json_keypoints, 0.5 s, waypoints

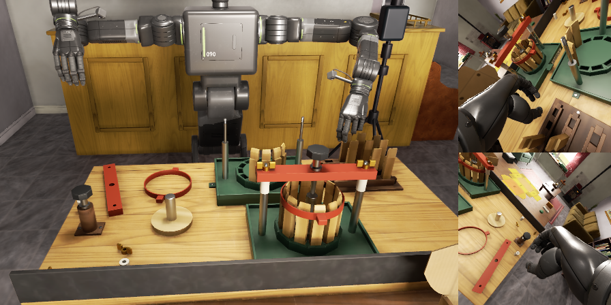R 412 -435 377, 0 0 -100, 97 25 0, 30, tips 15 24 124, 21 69 125, 4 69 125, -12 70 122, -28 72 109. L 451 376 184, 0 0 -100, -84 55 0, 19, tips 15 -30 124, 23 -64 125, 6 -64 126, -10 -40 66, -22 -39 60. Base. Camera 1473 -76 674, -88 7 -46, 7 100 0
{"right": {"points": [411.8, -435.2, 496.9, 387.6, -441.3, 376.9, 435.6, -428.9, 376.8], "thumb": [15.0, 24.5, 124.1], "index": [21.0, 69.3, 125.4], "middle": [4.1, 69.0, 125.4], "ring": [-12.4, 70.1, 121.7], "little": [-27.6, 72.0, 109.0]}, "left": {"points": [450.7, 376.7, 304.2, 434.6, 386.9, 184.1, 467.2, 365.7, 184.2], "thumb": [14.8, -30.1, 124.3], "index": [23.5, -63.9, 125.3], "middle": [6.3, -64.0, 125.7], "ring": [-9.9, -39.9, 66.0], "little": [-21.6, -39.4, 59.6]}, "base": [0.0, 0.0, 0.000]}

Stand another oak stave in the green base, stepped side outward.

{"right": {"points": [410.3, -434.8, 497.5, 386.1, -441.0, 377.5, 434.4, -428.5, 377.5], "thumb": [15.1, 24.5, 124.1], "index": [20.9, 68.5, 125.7], "little": [-27.5, 72.2, 109.0]}, "left": {"points": [397.0, 438.2, 285.8, 377.6, 438.3, 165.8, 416.4, 437.7, 165.8], "thumb": [14.9, -29.9, 124.3], "index": [23.5, -63.3, 125.4], "middle": [6.3, -63.9, 125.7], "ring": [-9.9, -39.9, 66.1], "little": [-21.4, -39.5, 59.6]}}
